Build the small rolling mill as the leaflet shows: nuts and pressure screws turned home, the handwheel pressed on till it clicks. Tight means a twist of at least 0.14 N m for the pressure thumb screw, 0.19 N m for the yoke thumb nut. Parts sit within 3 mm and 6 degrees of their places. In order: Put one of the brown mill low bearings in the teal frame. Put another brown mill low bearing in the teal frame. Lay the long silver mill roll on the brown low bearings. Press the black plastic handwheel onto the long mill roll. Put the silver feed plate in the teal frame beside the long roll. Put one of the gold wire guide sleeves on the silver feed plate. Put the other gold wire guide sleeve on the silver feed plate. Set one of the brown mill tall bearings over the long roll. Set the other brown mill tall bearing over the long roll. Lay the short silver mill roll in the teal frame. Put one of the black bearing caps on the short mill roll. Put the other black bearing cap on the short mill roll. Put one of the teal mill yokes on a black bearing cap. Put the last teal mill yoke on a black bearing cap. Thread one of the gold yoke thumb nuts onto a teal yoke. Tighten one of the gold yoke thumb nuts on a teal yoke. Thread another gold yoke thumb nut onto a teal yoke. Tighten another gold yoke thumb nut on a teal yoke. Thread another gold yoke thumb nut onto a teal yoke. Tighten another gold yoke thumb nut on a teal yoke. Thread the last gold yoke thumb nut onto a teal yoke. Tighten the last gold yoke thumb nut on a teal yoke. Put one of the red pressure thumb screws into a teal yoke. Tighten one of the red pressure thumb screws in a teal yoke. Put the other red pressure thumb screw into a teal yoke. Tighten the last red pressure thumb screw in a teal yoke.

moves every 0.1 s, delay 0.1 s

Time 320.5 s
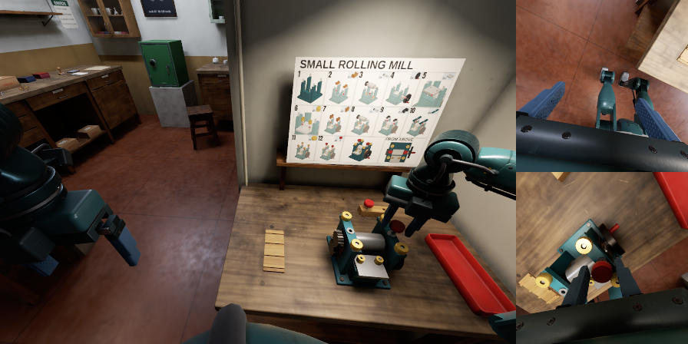C539 R581601321500600500590500457040e629549263 L436575286500600500599499513110e373512246

R500500500500444500500
R500500500500443500500
R500500500500443501500
R500500500500443501500
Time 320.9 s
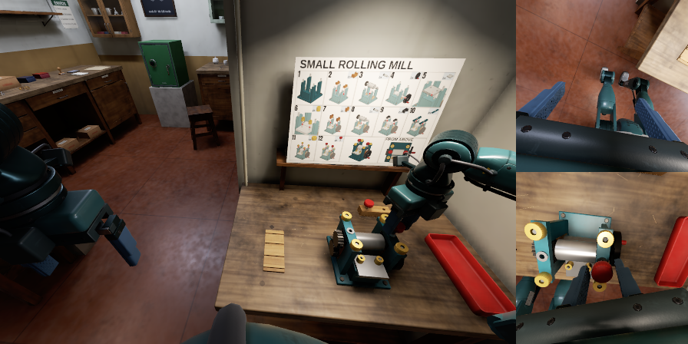C539 R581601321501600499593500536040e629549264 L436575286501600500599499513110e373512246

R500500500500444500500
R500500500500443500500
R500500500500443500500e501496500
R501500500500443501500
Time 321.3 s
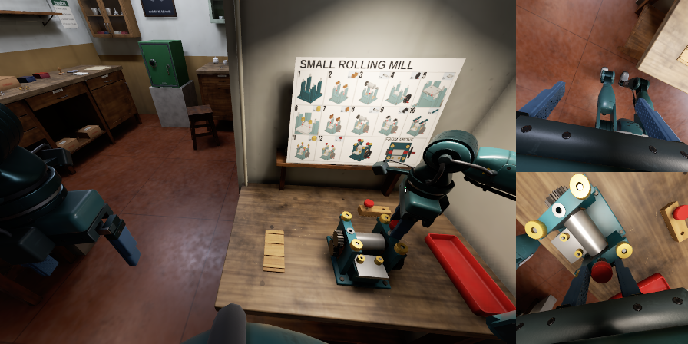C539 R581601321500600500537500593040e629549264 L436575286501600500599499513110e373512246

R500499500500443501500
R500500500500443500500
R500500500500443500500
R500500500500443500500
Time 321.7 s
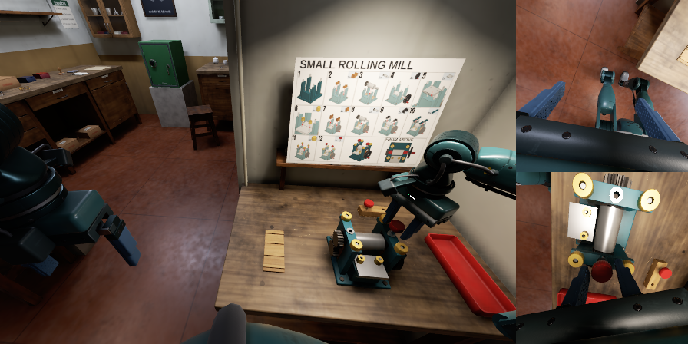C539 R581601321500600500457500590040e629548263 L436575286500600500599499513110e373512246

R500500500500443501500
R500500500500443501500
R500500500500443500500
R500500500500444500500
